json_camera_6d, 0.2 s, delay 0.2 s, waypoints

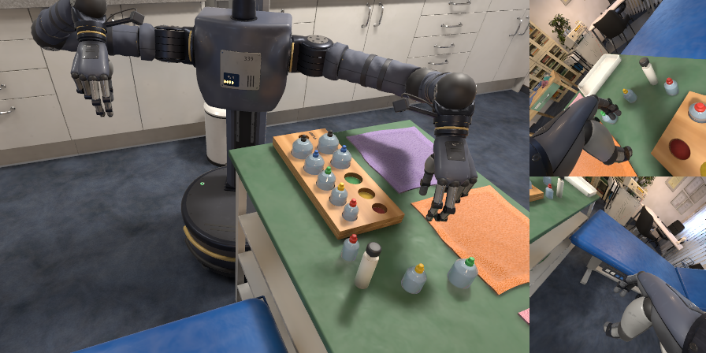R -371 -172 860, -6 78 63, 18 63 -76, 57, tips 15 11 124, 24 83 125, 6 83 125, -10 40 66, -21 39 60. L 336 52 743, -5 78 63, 5 -63 78, 60, tips 15 -10 125, 23 -84 125, 7 -84 125, -10 -40 66, -21 -39 60. Base. Camera 600, 5 -78 -63
{"right": {"position": [-0.371, -0.172, 0.860], "rotation": [0.982, -0.069, 0.177, 0.181, 0.628, -0.757], "gripper": 0.057, "thumb": [0.015, 0.011, 0.124], "index": [0.024, 0.083, 0.125], "middle": [0.006, 0.083, 0.125], "ring": [-0.010, 0.040, 0.066], "little": [-0.021, 0.039, 0.060]}, "left": {"position": [0.336, 0.052, 0.743], "rotation": [-0.997, -0.071, 0.001, 0.045, -0.626, 0.779], "gripper": 0.060, "thumb": [0.015, -0.010, 0.125], "index": [0.023, -0.084, 0.125], "middle": [0.007, -0.084, 0.125], "ring": [-0.010, -0.040, 0.066], "little": [-0.021, -0.039, 0.060]}, "base": [0.000, 0.000, 0.000]}

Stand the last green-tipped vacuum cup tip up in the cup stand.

{"right": {"position": [-0.371, -0.172, 0.861], "rotation": [0.984, -0.061, 0.167, 0.168, 0.629, -0.759], "gripper": 0.057, "thumb": [0.015, 0.010, 0.124], "index": [0.024, 0.083, 0.125], "middle": [0.007, 0.082, 0.125], "ring": [-0.010, 0.040, 0.065], "little": [-0.021, 0.039, 0.059]}, "left": {"position": [0.359, 0.084, 0.716], "rotation": [-0.996, -0.083, 0.015, 0.064, -0.625, 0.778], "gripper": 0.060, "thumb": [0.015, -0.009, 0.125], "index": [0.024, -0.084, 0.125], "middle": [0.007, -0.083, 0.125], "ring": [-0.010, -0.040, 0.064], "little": [-0.021, -0.039, 0.059]}, "base": [0.000, 0.000, 0.000]}
